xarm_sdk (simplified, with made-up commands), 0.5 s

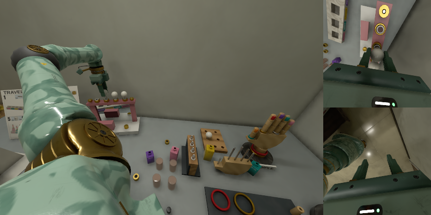R 331 -377 144, -1 0 -100, 51 -86 0, 54. L 163 777 254, 0 -1 -100, 51 86 -1, 34. Base. Head 58 34. Camera 124 75 565, 44 70 -56, 85 -53 0
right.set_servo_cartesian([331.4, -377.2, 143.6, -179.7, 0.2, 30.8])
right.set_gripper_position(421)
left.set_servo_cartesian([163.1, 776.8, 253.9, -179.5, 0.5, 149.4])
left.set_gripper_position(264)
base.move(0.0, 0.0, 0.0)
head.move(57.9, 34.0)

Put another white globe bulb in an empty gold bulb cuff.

right.set_servo_cartesian([331.5, -377.4, 143.5, -179.7, 0.2, 30.8])
left.set_servo_cartesian([163.7, 776.6, 241.5, -179.5, 0.5, 149.4])
left.set_gripper_position(0)
base.move(-0.2, 0.1, 0.0)
head.move(57.8, 34.1)
